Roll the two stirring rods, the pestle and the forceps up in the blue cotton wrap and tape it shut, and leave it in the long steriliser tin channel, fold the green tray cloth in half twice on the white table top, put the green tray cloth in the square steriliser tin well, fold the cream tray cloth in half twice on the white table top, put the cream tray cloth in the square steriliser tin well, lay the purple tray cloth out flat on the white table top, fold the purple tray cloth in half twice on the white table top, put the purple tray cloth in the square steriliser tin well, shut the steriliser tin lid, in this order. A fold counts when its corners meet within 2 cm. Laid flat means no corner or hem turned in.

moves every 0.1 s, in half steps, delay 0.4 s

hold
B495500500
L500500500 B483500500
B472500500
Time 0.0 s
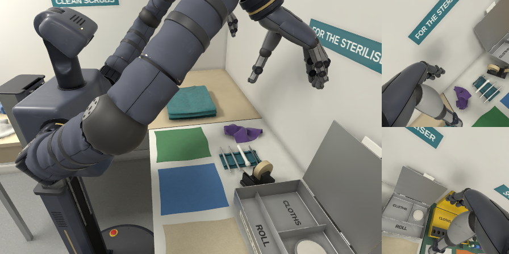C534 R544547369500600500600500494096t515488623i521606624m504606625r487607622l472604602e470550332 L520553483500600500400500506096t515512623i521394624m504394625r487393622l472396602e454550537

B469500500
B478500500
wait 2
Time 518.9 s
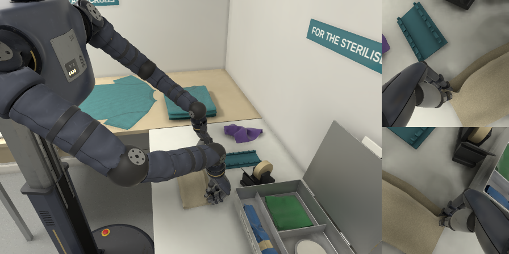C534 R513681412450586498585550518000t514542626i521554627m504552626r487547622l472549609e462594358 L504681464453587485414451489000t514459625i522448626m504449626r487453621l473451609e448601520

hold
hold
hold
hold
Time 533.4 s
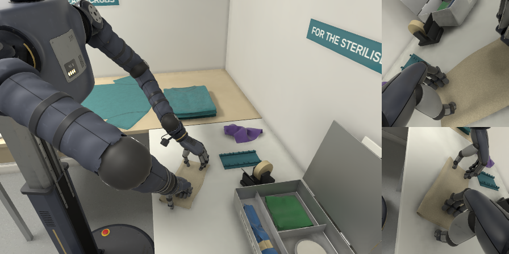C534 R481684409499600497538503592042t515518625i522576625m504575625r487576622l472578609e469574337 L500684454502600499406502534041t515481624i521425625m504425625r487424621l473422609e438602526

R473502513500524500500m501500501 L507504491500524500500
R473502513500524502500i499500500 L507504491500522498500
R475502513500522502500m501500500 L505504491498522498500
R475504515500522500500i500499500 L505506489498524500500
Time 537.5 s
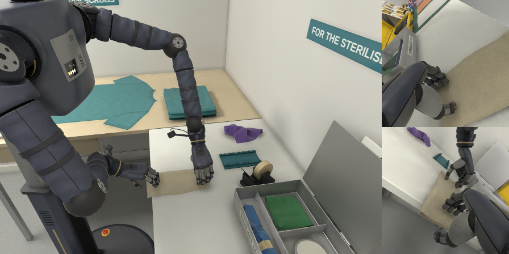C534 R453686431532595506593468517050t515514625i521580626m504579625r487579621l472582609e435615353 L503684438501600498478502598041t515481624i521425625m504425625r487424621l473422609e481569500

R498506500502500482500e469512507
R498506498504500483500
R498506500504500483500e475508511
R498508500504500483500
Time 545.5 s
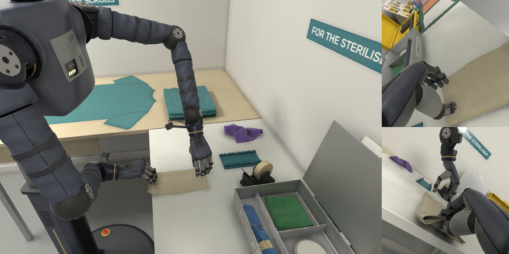C534 R459678432563577512576436514000t515536626i522551626m503552627r487547622l472549609e426618354 L502675442501600498471502596041t516481624i521425625m503425625r487424621l473422609e480564509

R508478499 L483488546500476502500
R508478501500500502500 L485488546500476500500
R508478501 L483488548500474500500
R508478501 L483488546500476500500
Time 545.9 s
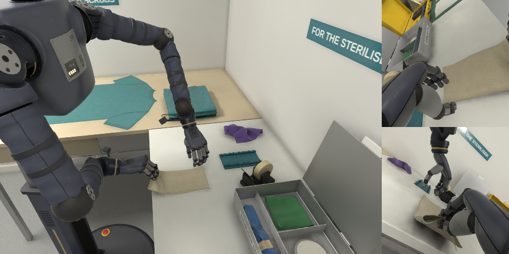C534 R460673433562578511577437515000t515536626i522551626m503552627r487547622l472549609e428617352 L498672452501600499454502589041t516481624i521425625m503425625r487424621l473422609e467570528

R508478501500500502500e516492496 L483488546502476500500
R508478501 L483488546502476500500
R510474501498500502500 L480490542500478500500
R510470501 L480490538500478500500
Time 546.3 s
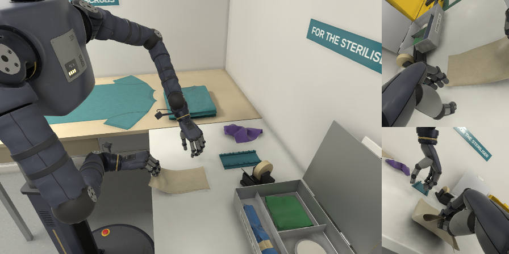C534 R462668433561579511577438515000t515536626i522551626m503552627r487547622l472549609e429616350 L494669463500600499437501578041t516481624i521425625m503425625r487424621l473422609e453574540

R514462503500500502500 L477492533500480500500
R514458503500500504500 L475496527500482500500
R514458503498500504500e521488494 L476498525500484500500
R516458502498500504500 L476496523500484500500
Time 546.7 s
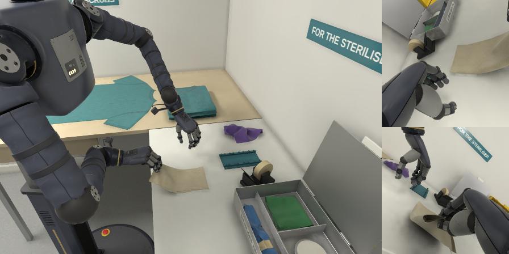C534 R464662433559580511578440515000t515536626i522551626m503552627r487547622l472549609e432615349 L490667473500600500425501566041t516481624i521425625m503425625r487424621l473422609e442574547

R517458504 L476496523500486500500
R514458503500500504500 L474496525500486502500
R516458502498500504500 L474496523500484500500
R516458502498500504500e520488500 L474498525500484500500
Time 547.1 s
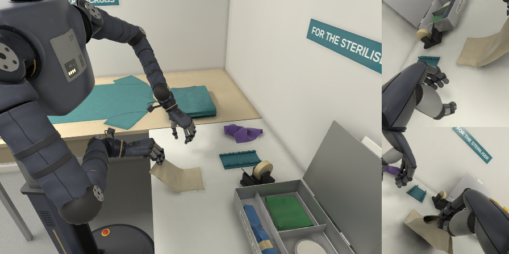C534 R467653434557581511580442515000t515536626i522551626m503552627r487547622l472549609e436613347 L485665479501600500416501555041t516481624i521425625m503425625r487424621l473422609e433573551

R514456503e522488502 L474496523500484500500
R514456503500500502500 L476496525500484500500
R516458502498500504500 L476496523500484500500
R516458502498500504500 L476496525502484500500
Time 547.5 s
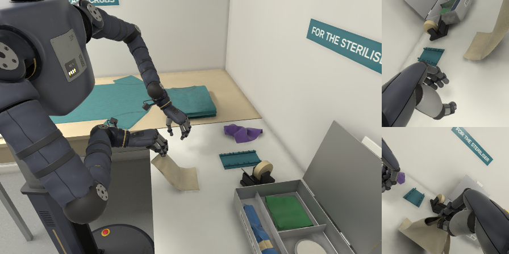C534 R471644434554583510582445516000t515536626i522551626m503552627r487547622l472549609e439611346 L480664484501600499410501544041t516481624i521425625m503425625r487424621l473422609e427571554

R515458505500500504500 L474496523500486502500
R514458503500500504500e521488506 L476496525500486500500
R514464503e521488506 L480496518500486500500
R510472503498500502500e513492507 L484498516500490500500
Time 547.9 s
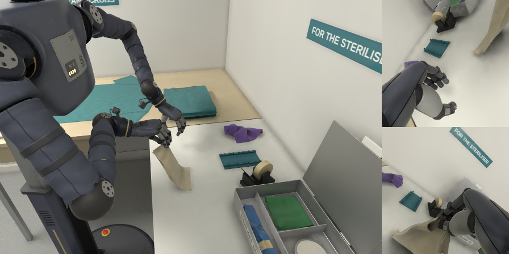C534 R474635435552585510583447516000t515536626i522551626m503552627r487547622l472549609e443608346 L475663490501600500406501533041t516481624i521425625m503425625r487424621l473422609e422568557

R504484502e506496503 L491500509500494500500
hold
R500500498
hold
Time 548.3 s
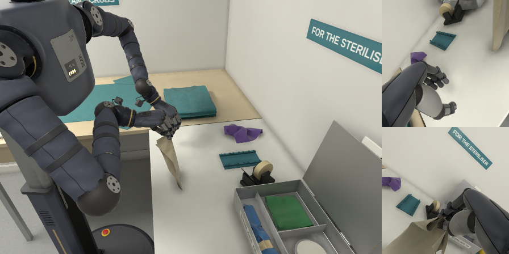C534 R477626435550586510585449516000t515536626i522551626m503552627r487547622l472549609e447606347 L470663495500600499403501523041t516481624i521425625m503425625r487424621l473422609e419565558

hold
hold
R500500500
hold
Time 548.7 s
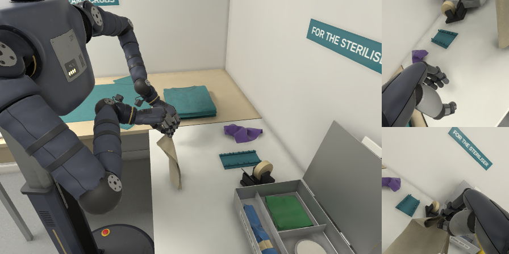C534 R477625435549587509585450516000t515536626i522551626m503552627r487547622l472549609e448605348 L469663495501600500402501521041t516481624i521425625m503425625r487424621l473422609e418564559

hold
hold
hold
hold
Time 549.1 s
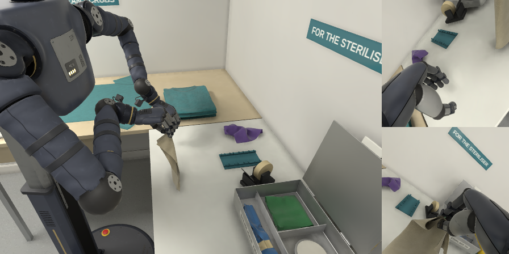C534 R478625435549586509585450516000t515536626i522551626m503552627r487547622l472549609e448605348 L469663495501600500402501521041t516481624i521425625m503425625r487424621l473422609e418564559

hold
hold
hold
hold
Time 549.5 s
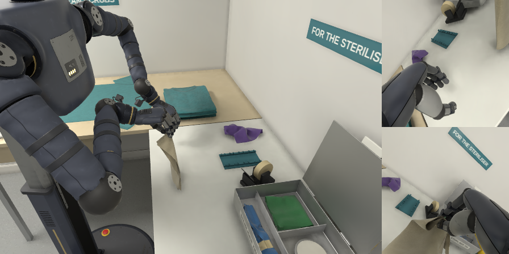C534 R478625435549586509585450516000t515536626i522551626m503552627r487547622l472549609e448605348 L469663495501600500402501521041t516481624i521425625m503425625r487424621l473422609e418564559

hold
hold
hold
hold
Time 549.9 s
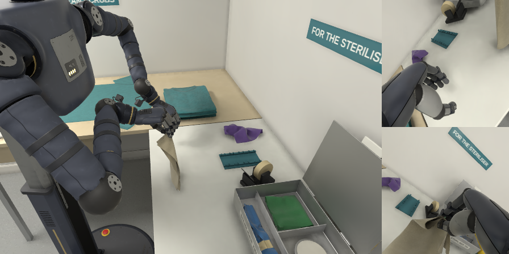C534 R478625435549586509585450516000t515536626i522551626m503552627r487547622l472549609e448605348 L469663495501600500402501521041t516481624i521425625m503425625r487424621l473422609e418564559

R512504503500500504500
R527510505499500508500
R535512504499500510500
R537510506499500510500
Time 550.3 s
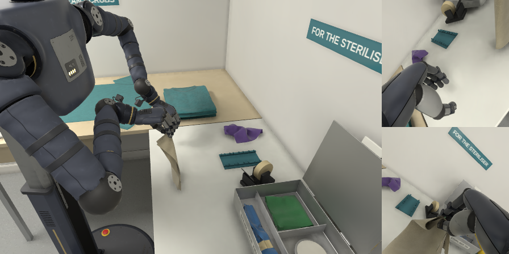C534 R478625435549586509585450516000t515536626i522551626m503552627r487547622l472549609e448605348 L469663495501600500402501521041t516481624i521425625m503425625r487424621l473422609e418564559

R537510506497500508500e517488504
R535508506499500506500e519486506
R537506506499500506500
R537508506499500506500
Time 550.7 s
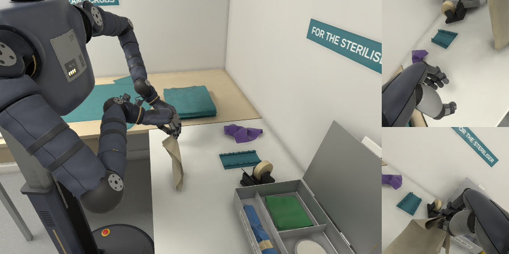C534 R483627436544589509588455517000t515536626i522551626m503552627r487547622l472549609e449604348 L469663495501600500402501521041t516481624i521425625m503425625r487424621l473422609e418564559

R535512506501500506500
R535514506500500504500
R533516505498500504500
R531518505
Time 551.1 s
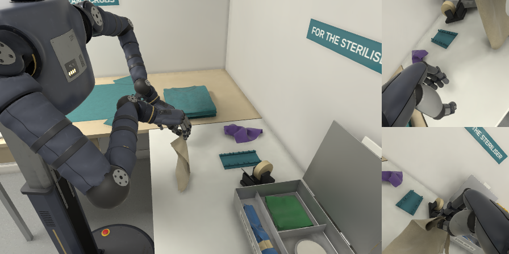C534 R491629438539592507590460517000t515536626i522551626m503552627r487547622l472549609e452602349 L469663495501600500402501521041t516481624i521425625m503425625r487424621l473422609e418564559

R531522505500500502500
R529524505500500502500e509494505
R526524503
R524528504
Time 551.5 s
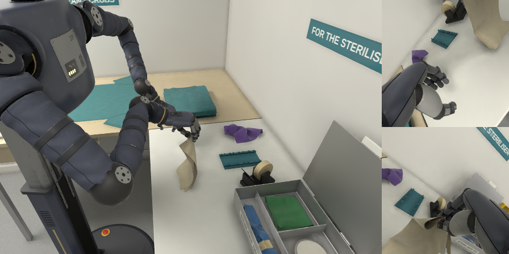C534 R499633439536593506592464517000t515536626i522551626m503552626r487547622l472549609e454601350 L469663495501600500402501521041t516481624i521425625m503425625r487424621l473422609e418564559

R521530504
R519532504502500498500
R516532502
R516532502500500496500
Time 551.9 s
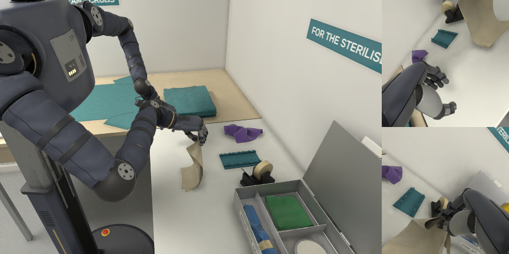C534 R505638440535594506592465517000t515536626i522551626m503552626r487547622l472549609e455600352 L469663495501600500402501521041t516481624i521425625m503425625r487424621l473422609e418564559

R514530503
R512524501e501500506
R506514501e502498502
Re502498500
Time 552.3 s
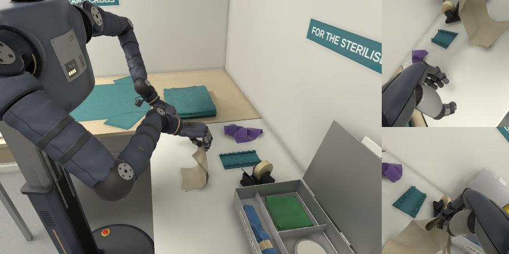C534 R509646441536593507592464517000t515536626i522551626m503552626r487547622l472549609e454602353 L469663495501600500402501521041t516481624i521425625m503425625r487424621l473422609e418564559

hold
hold
hold
hold
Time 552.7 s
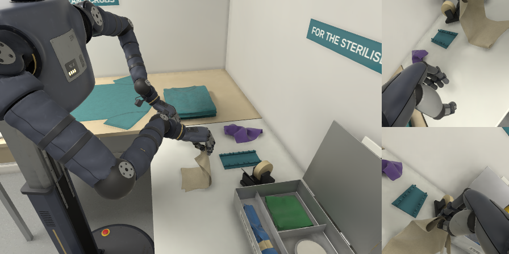C534 R512650441537593507591463517000t515536626i522551626m503552626r487547622l472549609e454602355 L469663495501600500402501521041t516481624i521425625m503425625r487424621l473422609e418564559

hold
hold
hold
hold
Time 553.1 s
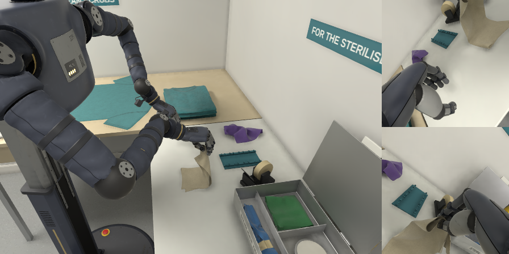C534 R511650441537593507591463517000t515536626i522551626m503552626r487547622l472549609e454602355 L469663495501600500402501521041t516481624i521425625m503425625r487424621l473422609e418564559

hold
R508506501
R516510502
R521512504
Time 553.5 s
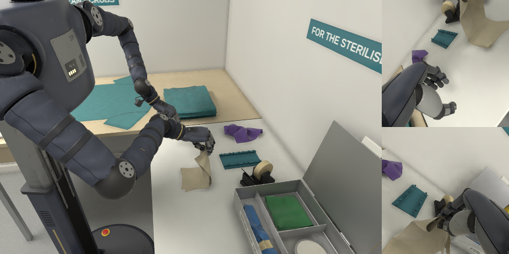C534 R511650441537593507591463517000t515536626i522551626m503552626r487547622l472549609e454602355 L469663495501600500402501521041t516481624i521425625m503425625r487424621l473422609e418564559

R521514504
R519516506
R517516504
R517518504
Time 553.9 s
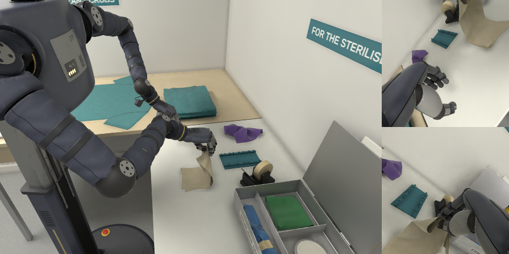C534 R514651442537593506591463517000t515536626i522551626m503552626r487547622l472549609e454602356 L469663495501600500402501521041t516481624i521425625m503425625r487424621l473422609e418564559

R514520503
R512518503
R510516503
R506510501
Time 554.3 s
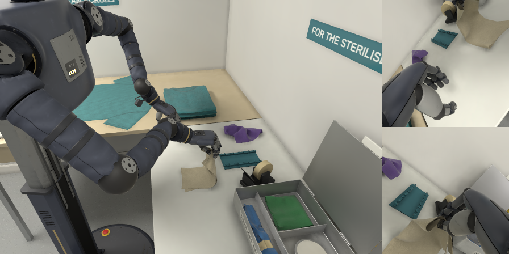C534 R518655443537593506591463517000t515536626i522551626m503552626r487547622l472549609e455602359 L469663495501600500402501521041t516481624i521425625m503425625r487424621l473422609e418564559

hold
hold
hold
hold
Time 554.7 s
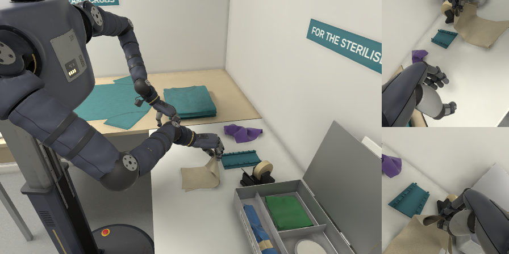C534 R521659443537593506591463517000t515536626i522551626m503552626r487547622l472549609e455603361 L469663495501600500402501521041t516481624i521425625m503425625r487424621l473422609e418564559

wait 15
R490498499502500496500
R479498496501500492500
R473500495501500490500e491506487
R473498495503500490500
R475500495503500492500
R475504495501500492500
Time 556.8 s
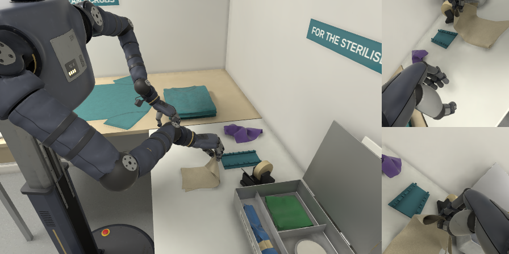C534 R520659443538592507591462517000t515536626i522551626m503552626r487547622l472549609e454603361 L469663495501600500402501521041t516481624i521425625m503425625r487424621l473422609e418564559

R475506495501500490500
R475508495501500490500
R476510496503500492500
R478508496503500492500
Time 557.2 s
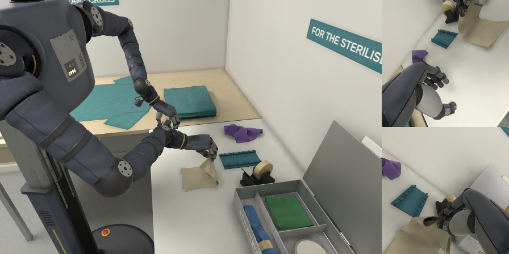C534 R515659442544589508588455516000t515536626i522551626m503552627r487547622l472549609e451605358 L469663495501600500402501521041t516481624i521425625m503425625r487424621l473422609e418564559

R478510496501500492500
R478512496501500490500
R479514496501500490500
R479514496503500492500
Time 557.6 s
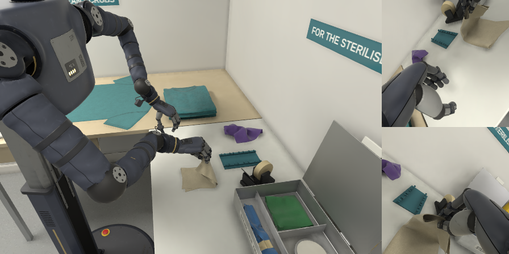C534 R509660441551586509584449516000t515536626i522551626m503552627r487547622l472549609e447608357 L469663495501600500402501521041t516481624i521425625m503425625r487424621l473422609e418564559

R481514496503500492500
R479516494501500490500
R481512496501500492500
R486510497501500494500e496504502
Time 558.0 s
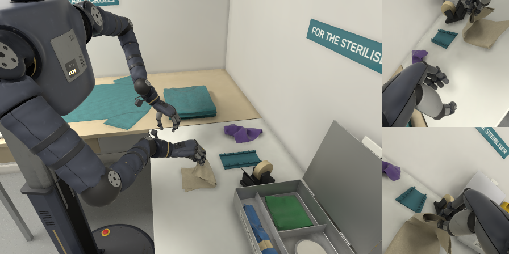C534 R505663441557582510580443515000t515536626i522551626m503552627r487547622l472549609e444610357 L469663495501600500402501521041t516481624i521425625m503425625r487424621l473422609e418564559

R492506499
R498502500500500498500
hold
hold
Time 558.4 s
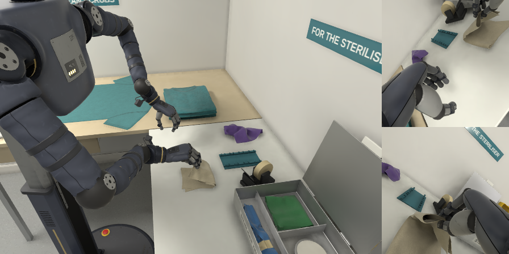C534 R501665440562578512576437514000t515536626i522551626m503552627r487547622l472549609e440612357 L469663495501600500402501521041t516481624i521425625m503425625r487424621l473422609e418564559

hold
hold
hold
hold
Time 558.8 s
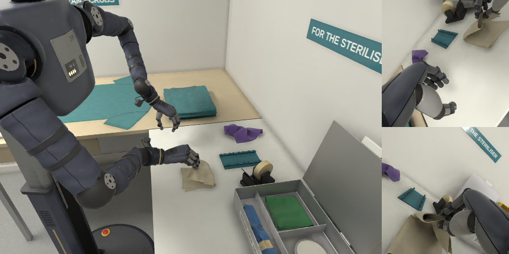C534 R500666440563576512575436514000t515536626i522551626m503552627r487547622l472549609e440613357 L469663495501600500402501521041t516481624i521425625m503425625r487424621l473422609e418564559

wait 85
R498506496
R495512494
R493514493
R493514493500500498500
R493516493
R493516495
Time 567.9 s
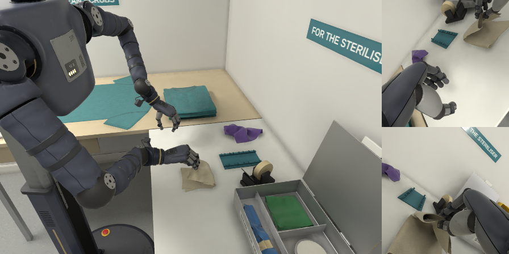C534 R500667440563577512575436514000t515536626i522551626m503552627r487547622l472549609e440613357 L469663495501600500402501521041t516481624i521425625m503425625r487424621l473422609e418564559

R493514495
R493514495502500498500
R493514493
R495512494
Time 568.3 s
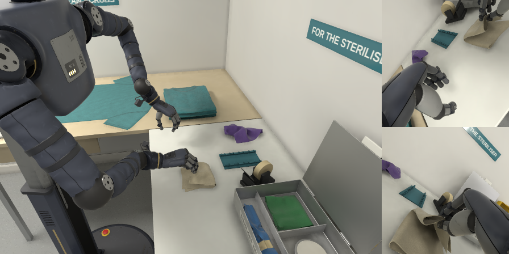C534 R498670438564576512575435514000t515536626i522551626m503552627r487547622l472549609e438614357 L469663495501600500402501521041t516481624i521425625m503425625r487424621l473422609e418564559

R498508496
hold
hold
hold
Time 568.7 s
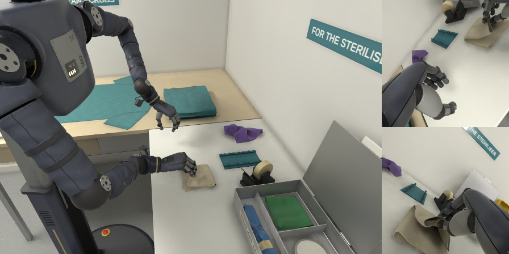C534 R497673437565575512574434514000t515536626i522551626m503552627r487547622l472549609e437615357 L469663495501600500402501521041t516481624i521425625m503425625r487424621l473422609e418564559

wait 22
R498500500500502500500
hold
R498500500500504500500
R496500500
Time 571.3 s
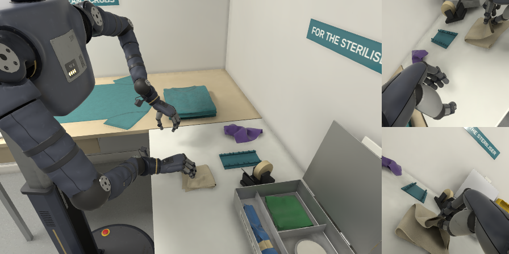C534 R497674436565575512574434514000t515536626i522551626m503552627r487547622l472549609e436615357 L469663495501600500402501521041t516481624i521425625m503425625r487424621l473422609e418564559

R496500500500504500500
R496498500500504500500
R496500500500504500500
R498500500
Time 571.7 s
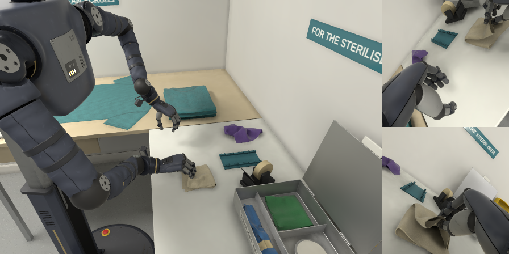C534 R496674436565575511574434512000t515537626i522551626m503552627r487547622l472549609e436615358 L469663495501600500402501521041t516481624i521425625m503425625r487424621l473422609e418564559

R498500500500504500500
hold
R496500500500504500500
hold
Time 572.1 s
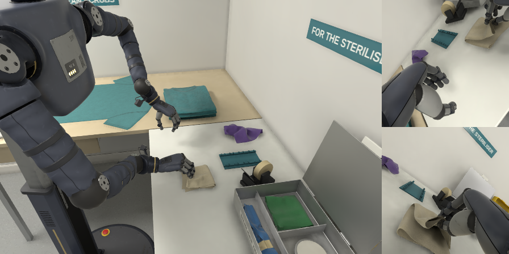C534 R495674437565575509575434510000t515537626i522551626m503552627r487547622l472549609e435616359 L469663495501600500402501521041t516481624i521425625m503425625r487424621l473422609e418564559

R496500500500504500500
R496500500
R496500502500504500500
hold
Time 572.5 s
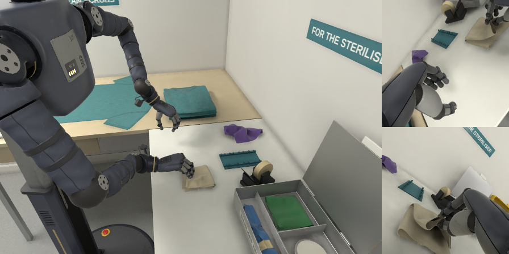C534 R495674437565575507575434508000t515537626i522551626m503552627r487547622l472549609e434616360 L469663495501600500402501521041t516481624i521425625m503425625r487424621l473422609e418564559

R498500500500504500500
R498500498
hold
hold
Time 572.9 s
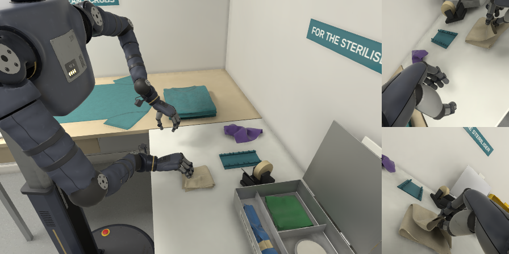C534 R494674437566575505575434506000t515537626i522551626m503552627r487547622l472549609e433617362 L469663495501600500402501521041t516481624i521425625m503425625r487424621l473422609e418564559

R498504500
R498510502
R496512504
R496512504500498500500e503498510
R497510506
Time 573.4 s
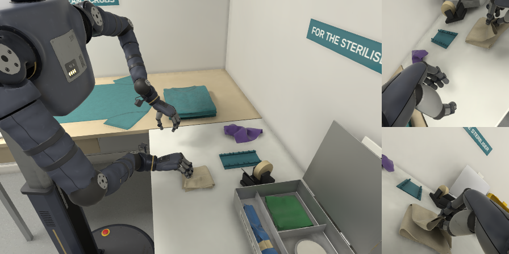C534 R494674437566575504575434505000t515537626i522551626m503552627r487547622l472549609e433617362 L469663495501600500402501521041t516481624i521425625m503425625r487424621l473422609e418564559

R497508506500496498500
R497510506
R497510508500496498500
R497510508
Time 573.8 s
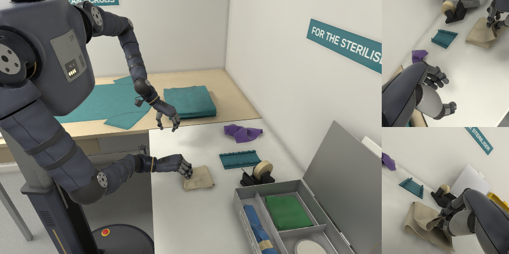C534 R493677437566575505575434506000t515537626i522551626m503552627r487547622l472549609e432617364 L469663495501600500402501521041t516481624i521425625m503425625r487424621l473422609e418564559

R497508506502496500500
R496504504
hold
hold
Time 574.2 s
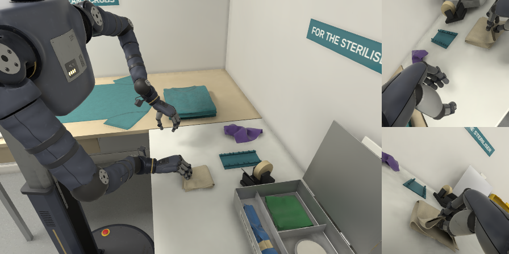C534 R493679439567574506574433508000t515537626i522551626m503552627r487547622l472549609e432617366 L469663495501600500402501521041t516481624i521425625m503425625r487424621l473422609e418564559

hold
hold
hold
hold
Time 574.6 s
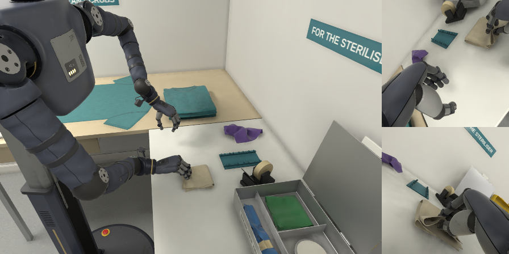C534 R492680440567574508574433509000t515537626i522551626m503552627r487547622l472549609e432617367 L469663495501600500402501521041t516481624i521425625m503425625r487424621l473422609e418564559

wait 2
Ri498492497
Rt500509497i499497499m501499498r500505500l499504500
Rt500500498i499510501m501507499r500512500l499512501
Rt500494499i499508499m500512500r500515500l499514501
Rt500492499i499511499m500511500l501512500
Rt500493500i500507499m500506500r500507500l501505499
Rl501503499
Ri500501500
hold
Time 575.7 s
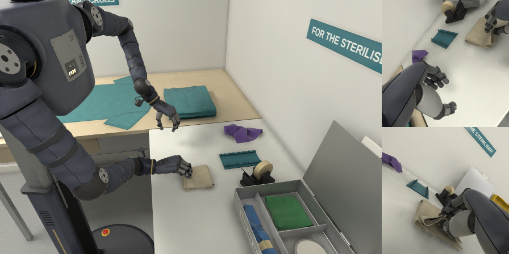C534 R492680440567574508574433509005t515537624i521557626m504557626r487557622l471559610e432617367 L469663495501600500402501521041t516481624i521425625m503425625r487424621l473422609e418564559

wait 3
R492500499
R483500496
R479500496
R479500496
